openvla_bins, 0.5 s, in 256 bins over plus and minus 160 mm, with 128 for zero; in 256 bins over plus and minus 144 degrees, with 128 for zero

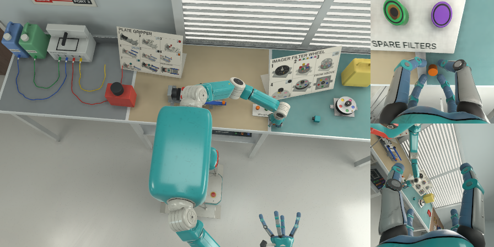R 374 367 1209, 0 -92 40, 91 -16 -39, 126, tips 0 -73 123, 72 0 123, 0 72 123, -72 0 123. L 546 -5 1875, 6 32 94, 76 -62 17, 34, tips 0 23 123, 24 0 123, 0 -24 123, -23 0 123. Base. Camera 1814, -6 -33 -94

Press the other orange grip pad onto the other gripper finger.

128 128 128 128 128 128 255 128 128 128 128 128 128 128 128 128 128 128 128 128 128 128 128 128 128 47 128 124 128 124 128 128 128 132 128 131 128 128 128 128 128
